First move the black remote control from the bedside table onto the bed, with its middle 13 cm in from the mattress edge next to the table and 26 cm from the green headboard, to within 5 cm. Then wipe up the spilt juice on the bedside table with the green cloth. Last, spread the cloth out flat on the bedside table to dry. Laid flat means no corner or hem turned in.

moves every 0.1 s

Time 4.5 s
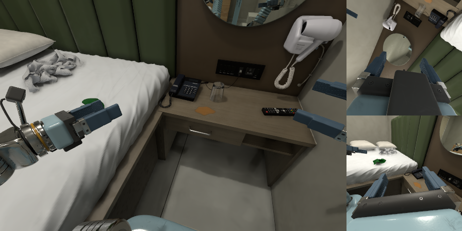C543 R573556324430507571567473569094e577539212 L460566328569507572431538562094e435561207

R500499500 L500499500
R502501503499502501500
R504505508497505502500
R509513518494509503500
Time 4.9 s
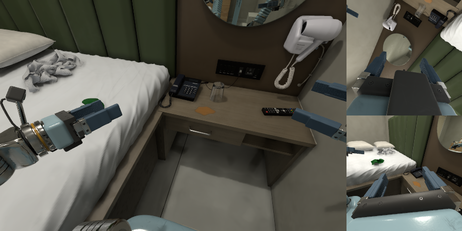C543 R574558325432507573570475567094e577539213 L460566328569507572431538562094e435561207

R515520528491514504500
R520527535489519506500
R522531539487521506500
R523533541486522505500
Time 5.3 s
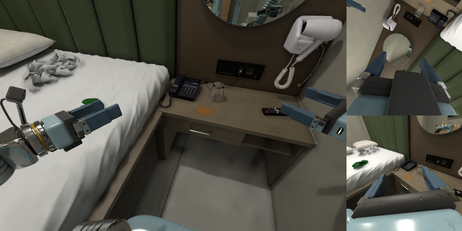C543 R582570341453517587587492549094e579538218 L460566328569507572431538562094e435561207

R524534542486522505500
R525536542486523504500
R525536542486523503500
R525535541487523502500
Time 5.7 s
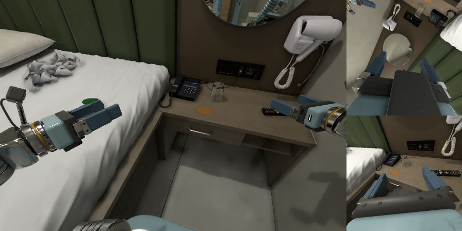C543 R592585359480532592598504520094e584538230 L460566328569507572431538562094e435561207

R526535541487523502500
R526536541487524501500
R526535540488524500500
R525534539489524499500
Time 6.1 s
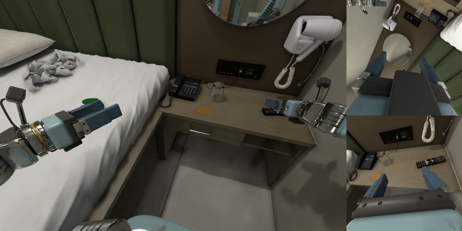C543 R601599373505547588599506491094e589541248 L460566328569507572431538562094e435561207

R525532538490525499500
R525531538490526499500
R524530536492526498500
R523530535493525497500
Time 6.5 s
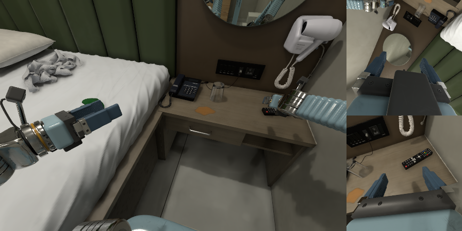C543 R612614390538559572588500453094e590549271 L460566328569507572431538562094e435561207

R523529534495526497500
R522527532497526498500
R520525530499526498500
R519523528502526498500
